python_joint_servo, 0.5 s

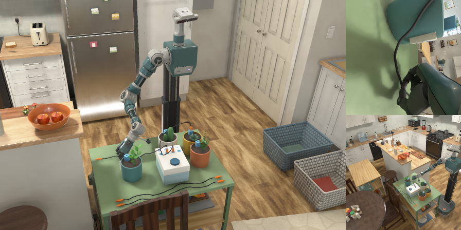R joints 1 39 -5 85 -8 -71 32, 442 -521 9, -29 -45 -84, 85 -53 -1, 0, tips 19 38 106, 20 51 108, 6 45 63, -10 43 56, -22 42 51. Torso joints 846. Base. Camera 2091 -750 1374, -80 28 -54, 32 95 2
arm.servo_j([0.020, 0.674, -0.082, 1.489, -0.140, -1.235, 0.561])
arm.gripper.move(0.000)
arm.move_thumb(0.019, 0.038, 0.106)
arm.move_index(0.020, 0.051, 0.108)
arm.move_middle(0.006, 0.045, 0.063)
arm.move_ring(-0.010, 0.043, 0.056)
arm.move_little(-0.022, 0.042, 0.051)
torso.move(0.846)
base.move(0.000, 0.000, 0.000)

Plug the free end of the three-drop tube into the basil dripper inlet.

arm.servo_j([0.016, 0.675, -0.080, 1.492, -0.138, -1.234, 0.561])
arm.move_thumb(0.019, 0.047, 0.101)
arm.move_index(0.021, 0.042, 0.102)
arm.move_middle(0.006, 0.045, 0.062)
arm.move_little(-0.021, 0.041, 0.052)
